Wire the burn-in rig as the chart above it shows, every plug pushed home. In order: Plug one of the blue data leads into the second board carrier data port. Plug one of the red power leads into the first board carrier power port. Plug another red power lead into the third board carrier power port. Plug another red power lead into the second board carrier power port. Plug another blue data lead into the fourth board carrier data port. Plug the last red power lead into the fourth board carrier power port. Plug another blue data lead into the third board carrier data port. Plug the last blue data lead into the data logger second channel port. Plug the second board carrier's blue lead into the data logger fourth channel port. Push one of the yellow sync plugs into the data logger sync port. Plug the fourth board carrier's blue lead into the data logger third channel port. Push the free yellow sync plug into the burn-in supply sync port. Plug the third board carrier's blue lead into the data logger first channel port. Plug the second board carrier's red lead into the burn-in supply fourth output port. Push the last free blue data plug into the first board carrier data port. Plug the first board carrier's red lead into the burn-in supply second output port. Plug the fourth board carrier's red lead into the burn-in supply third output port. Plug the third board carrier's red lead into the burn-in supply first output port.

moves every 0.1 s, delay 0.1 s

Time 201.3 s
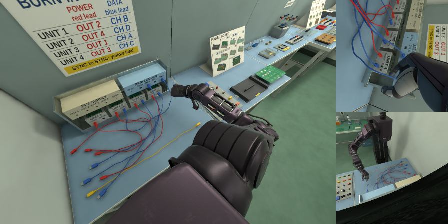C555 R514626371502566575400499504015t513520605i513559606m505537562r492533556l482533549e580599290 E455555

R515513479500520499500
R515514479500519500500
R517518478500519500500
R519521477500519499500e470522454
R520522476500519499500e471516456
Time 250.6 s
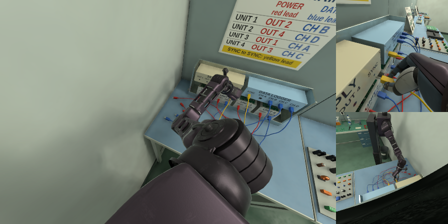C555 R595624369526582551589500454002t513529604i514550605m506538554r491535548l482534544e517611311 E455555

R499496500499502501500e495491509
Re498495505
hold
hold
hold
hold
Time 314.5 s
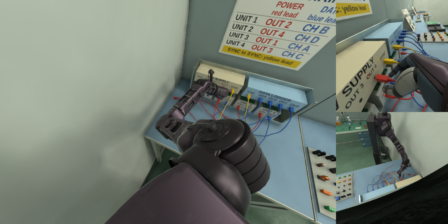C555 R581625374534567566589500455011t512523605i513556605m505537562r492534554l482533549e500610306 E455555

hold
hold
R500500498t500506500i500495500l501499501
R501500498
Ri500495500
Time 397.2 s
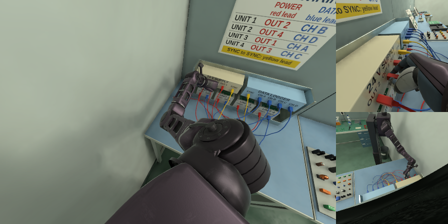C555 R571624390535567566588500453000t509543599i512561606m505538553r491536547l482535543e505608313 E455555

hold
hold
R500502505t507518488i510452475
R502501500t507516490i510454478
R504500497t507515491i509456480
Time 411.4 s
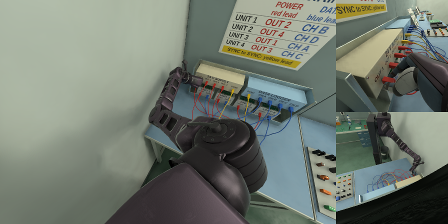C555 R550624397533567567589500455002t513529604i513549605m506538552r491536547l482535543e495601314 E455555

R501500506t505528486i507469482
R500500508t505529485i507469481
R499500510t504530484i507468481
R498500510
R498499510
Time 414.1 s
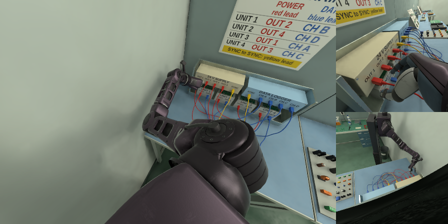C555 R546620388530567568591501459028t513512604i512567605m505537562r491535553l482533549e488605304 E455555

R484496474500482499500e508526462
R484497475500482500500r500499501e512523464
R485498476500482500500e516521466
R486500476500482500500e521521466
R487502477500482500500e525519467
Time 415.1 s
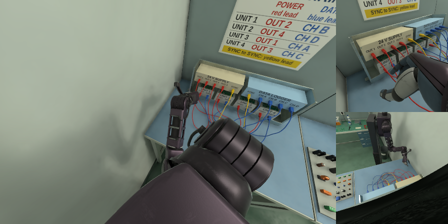C555 R529621361481567572596500526026t513513604i512566605m505537563r491534555l482533550e514627263 E455555

R494515479500482500500e553502467
R495515480500483500500e552497470
R496513484500486500500e544494476
R497510488500490501500e532494484
R498505494500495501500e518496492
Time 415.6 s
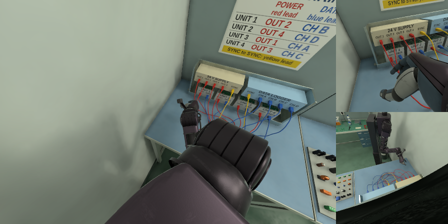C555 R526628351461567563584499554026t513513604i512566605m505537563r491534555l482533550e537626249 E455555

R498502498500498500500
hold
hold
hold
hold
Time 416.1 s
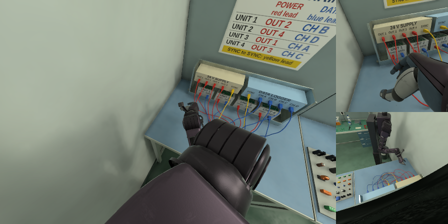C555 R526629350458567562583500556026t513513604i512566605m505537563r491534555l482533550e539625248 E455555

hold
hold
hold
hold
hold
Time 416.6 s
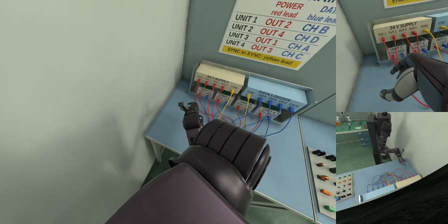C555 R526629350458567562583500556026t513513604i512566605m505537563r491534555l482533550e539626248 E455555

hold
hold
hold
hold
hold
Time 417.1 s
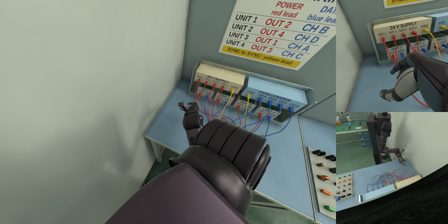C555 R526629350458567562583500556026t513513604i512566605m505537563r491534555l482533550e539626248 E455555

done
